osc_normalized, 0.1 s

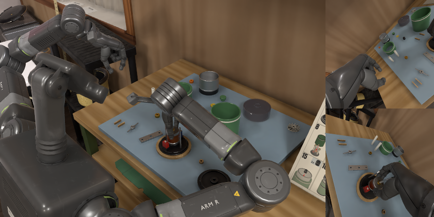R 437 2 90, -1 -1 -100, 79 62 -2, 33, tips 15 23 124, 24 70 125, 7 71 125, -10 42 56, -22 42 51. L 448 292 195, 0 0 -100, -98 21 0, 11, tips 15 -28 124, 15 -65 125, 6 -44 74, -10 -40 66, -22 -39 59. Base. Camera -84 -587 745, 52 62 -59, 74 -67 -6

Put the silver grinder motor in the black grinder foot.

[0.003, 0.000, 0.002, 0.000, 0.000, 0.000, 0.55, -0.011, -0.078, 0.019, 0.005, 0.035, 0.010, 0.001, 0.034, 0.012, 0.000, 0.000, 0.000, 0.000, 0.000, 0.000, 0.000, 0.000, 0.000, 0.000, 0.000, 0.000, 0.78, 0.000, 0.000, 0.000, 0.000, 0.000, 0.000, 0.000, 0.000, 0.000, 0.000, 0.000, 0.000, 0.000, 0.000, 0.000, 0.000, 0.000, 0.000]
